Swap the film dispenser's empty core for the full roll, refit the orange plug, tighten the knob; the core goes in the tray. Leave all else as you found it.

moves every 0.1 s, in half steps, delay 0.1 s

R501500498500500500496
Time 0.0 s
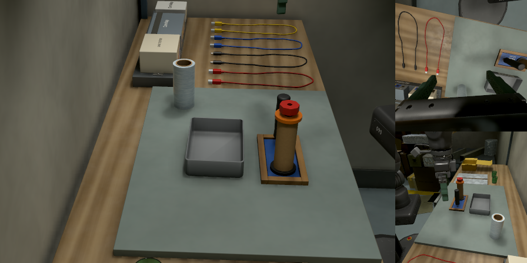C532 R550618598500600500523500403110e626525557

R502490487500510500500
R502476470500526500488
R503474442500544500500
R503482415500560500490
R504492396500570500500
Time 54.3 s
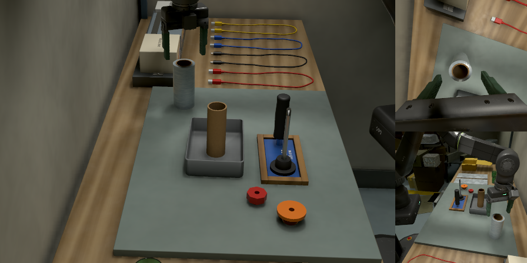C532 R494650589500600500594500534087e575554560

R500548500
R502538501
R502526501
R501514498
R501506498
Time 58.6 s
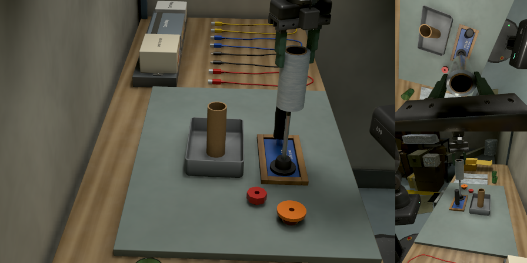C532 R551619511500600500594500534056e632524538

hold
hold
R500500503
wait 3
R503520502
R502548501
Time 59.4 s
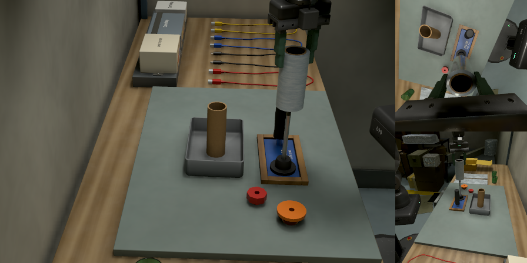C532 R551619511500600500594500534056e632524538

R500572500
R502586501
R502590501
R502588501
R502574501
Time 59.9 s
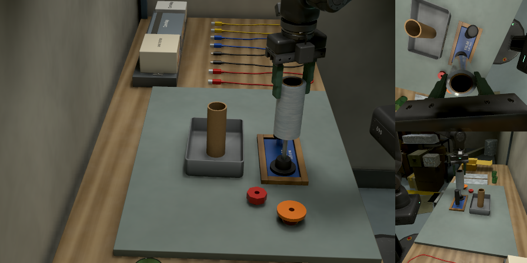C532 R551639511500600500594500534056e624527534

R502558501
R502542501
R502530501
R502526501
R502524501
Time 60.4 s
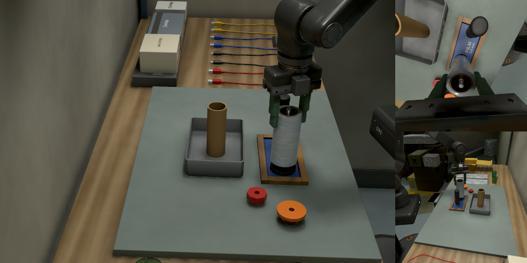C532 R551654511500600500594500534056e615530529

R502514501
R502502501
hold
hold
R502502501500500500520
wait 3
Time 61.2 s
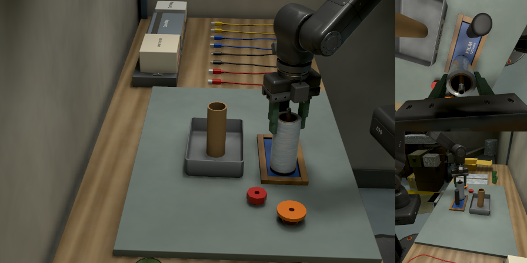C532 R551657511500600500594500534056e613532527

hold
hold
hold
hold
R502468501
R502440501
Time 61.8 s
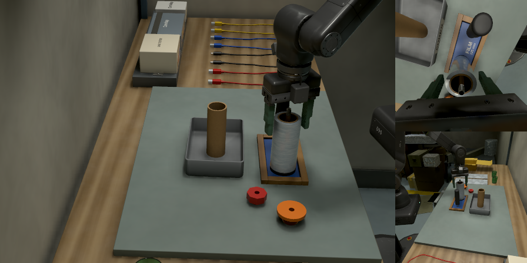C532 R551657511500600500594500534076e612532527

R502432497
R502442484500500500503
R500468456
R499498430
R499524410
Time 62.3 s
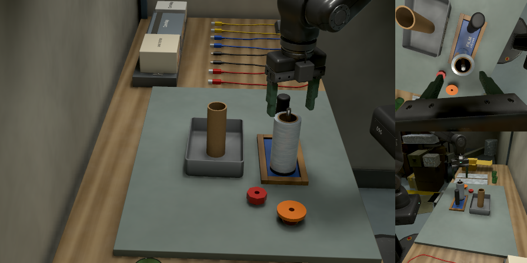C532 R551644505500600500594500534079e620528530

R499542403
R500554406
R499562410
R500570416
R500574426
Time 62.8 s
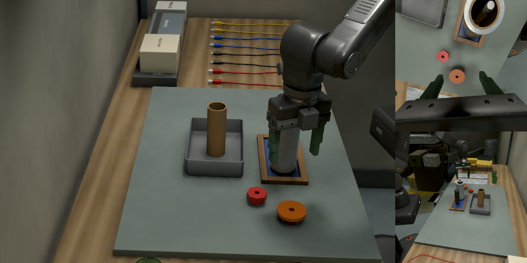C532 R550658479500600501594500534079e612536514

R501566448
R500552473
R500528490
hold
hold
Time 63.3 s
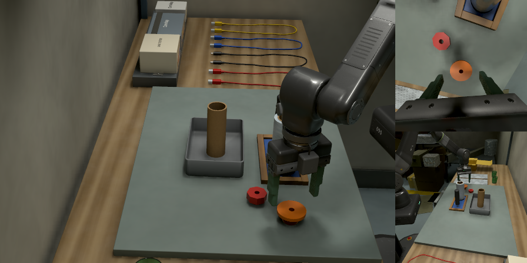C532 R550671469500600501594500534079e604545501

hold
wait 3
R502498504
hold
hold
hold
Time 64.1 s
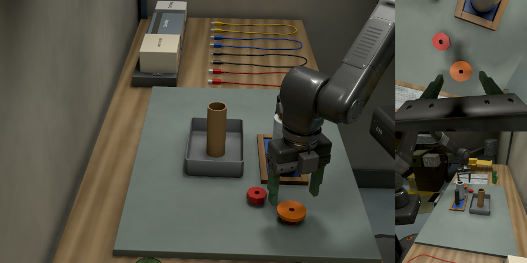C532 R550671469500600500594500534079e604545502

R502518501
R502536501
R500538500
R502528501
R502516501
R500508503
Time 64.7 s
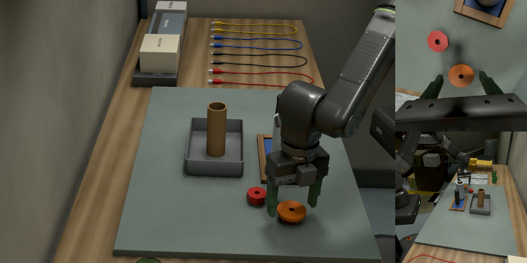C532 R550679469500600500594500534079e601549498

hold
hold
R502498501500500500460
R502498501500500500460
R502498501500500500460
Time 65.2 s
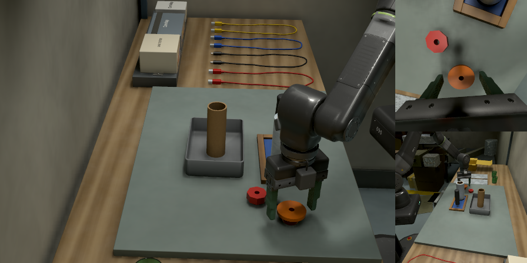C532 R550680469500600501594500534079e601549498

R502498501499500502460
R502498501499500502460
R500498503500500500490
R500498503500500500490
R500498503500500500490
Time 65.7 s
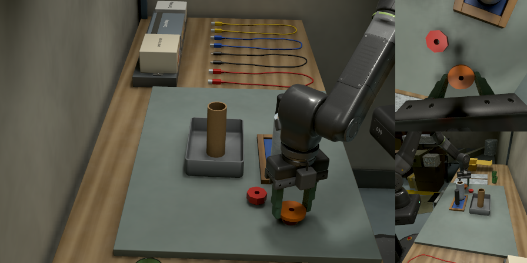C532 R549680469500600500594500534057e601549498

hold
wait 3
R503470502
R504438505
R503412517
R500402530
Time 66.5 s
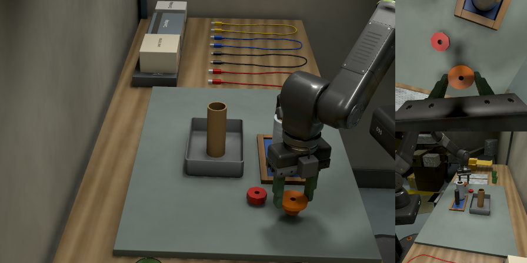C532 R550671470500600500594500534057e604546501

R501400546
R503404557
R503412570
R504422580
R505432588
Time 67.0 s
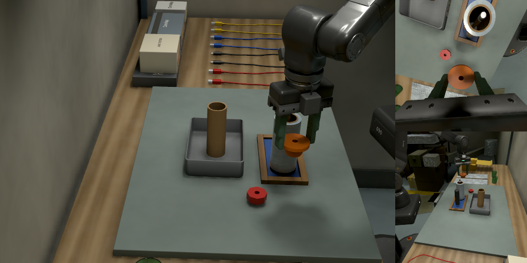C532 R550646484500600500594500534057e615533517

R504440592
R505456595
R503474591
R502500568
R502518538
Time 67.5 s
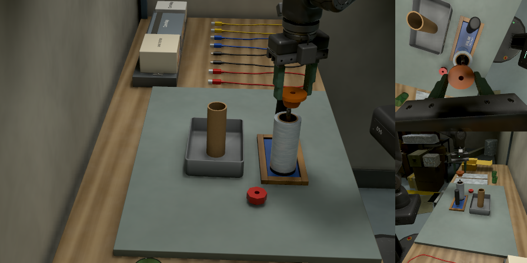C532 R551634508500600500594500534057e625527533

R501518516
hold
R502500501
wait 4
R501500498
hold
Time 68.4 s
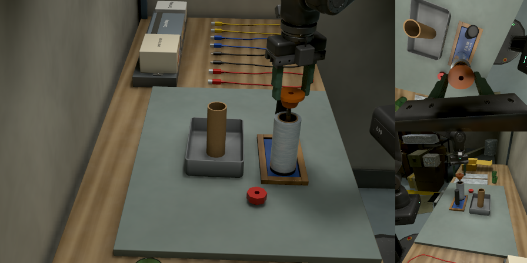C532 R551637512500600500594500534057e624527534

hold
hold
R500506503
R500516503
R502522501
R502524501
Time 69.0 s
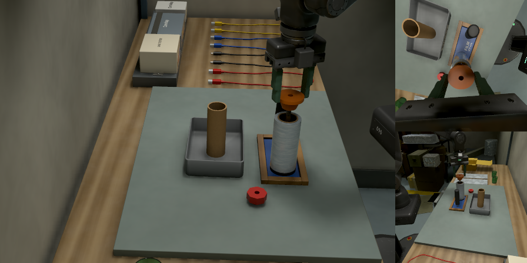C532 R551639512500600500594500534057e623527533

R502528501
R502534501
R502534501
R502530501
R502518501
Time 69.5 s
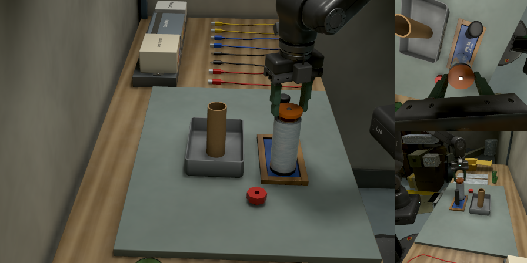C532 R551648512500600500594500534057e619529531

hold
hold
R502502501500500500518
hold
hold
hold
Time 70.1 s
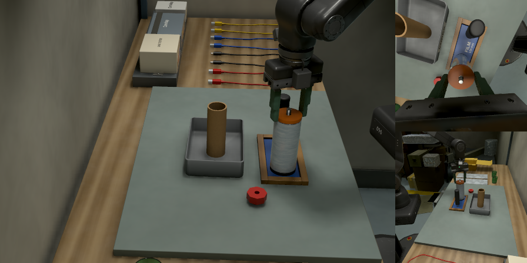C532 R551650512500600500594500534060e617529530

hold
hold
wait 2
R502472501
R500448497500500500497
R494444488
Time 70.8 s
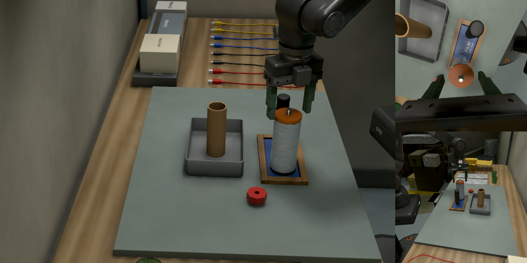C532 R551646512500600501594500534075e618529531

R483456473
R469480448
R456506428500500500491
R454534421
R458554429
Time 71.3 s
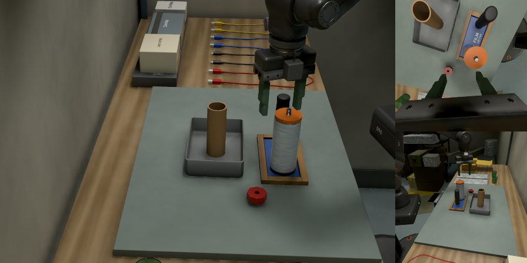C532 R543641499500600501594500534065e617530527

R464572441
R473584453
R480592466
R487592478
R494578488
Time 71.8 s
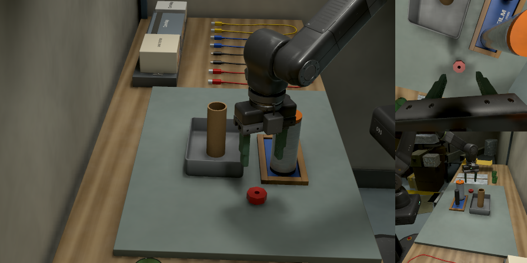C532 R535663485500600501594499534065e600542512

R500558497
R502530501
hold
hold
hold
R502500501
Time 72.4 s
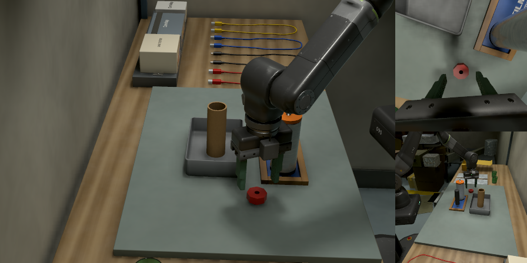C532 R534674484500600501594500534065e594548507

R500512503499500502496
R500532503499502502500
R502542501500504500494
R502540501500504500500
R502528501
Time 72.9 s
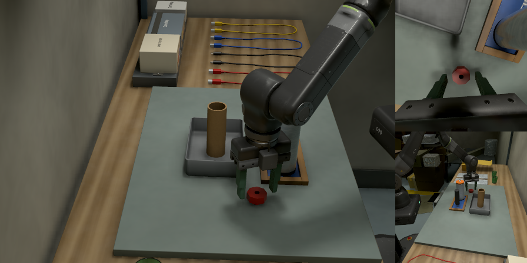C532 R534681484500600501595500532058e591551505

R500514503
hold
R502500501
R502498501498500499460
R502498501498500499460
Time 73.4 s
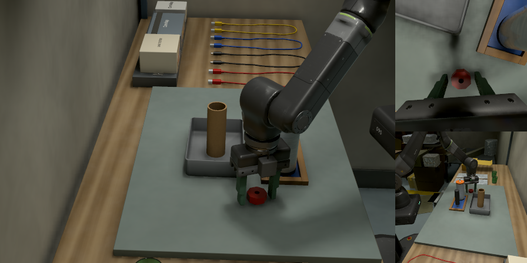C532 R534684484500600500595500531059e589554504

R502498501500500500460
R502498501500500500460
R502498501500500500490
R500498503500500500490
R502500501500500500490
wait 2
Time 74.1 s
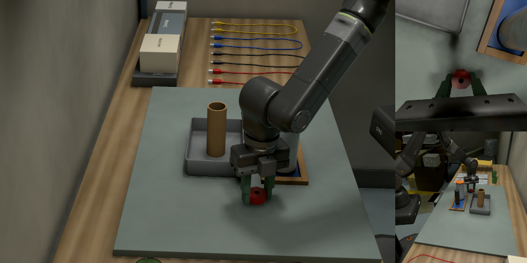C532 R534684484500600500595500531038e589554504

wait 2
R502472501500494500500
R502442504500482500500
R506416509499460502500
R509402514500442500500
R515396523500434500500
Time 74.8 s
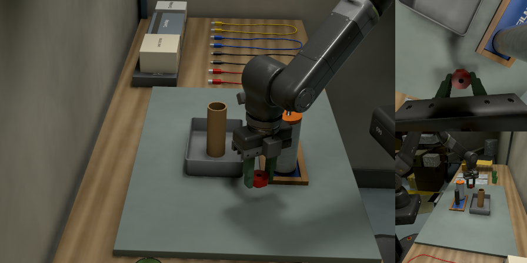C532 R535671485500600500586500551038e594548508

R520398534500432500500
R528406546500432500500
R534414555501430498500
R540424564501430498500
R544436572500432500500
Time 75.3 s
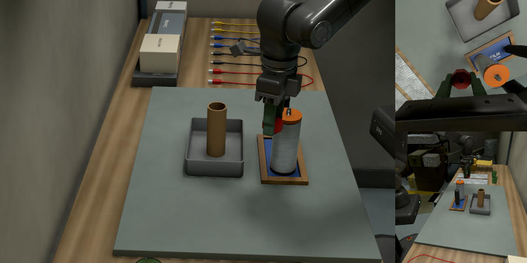C532 R542645496500600500538500593038e610534522

R544460572500440500500
R540484564502448501500
R526510542502462501500
R513526519501476498500
R504522508501488498500
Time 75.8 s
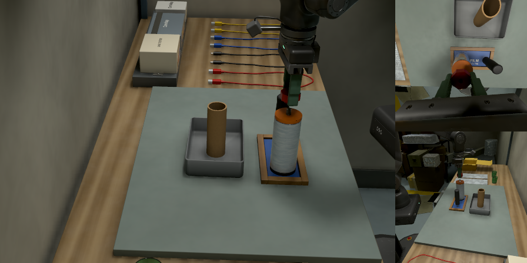C532 R551640511500600500491500600038e623527533

hold
hold
hold
R501506498
R501514498
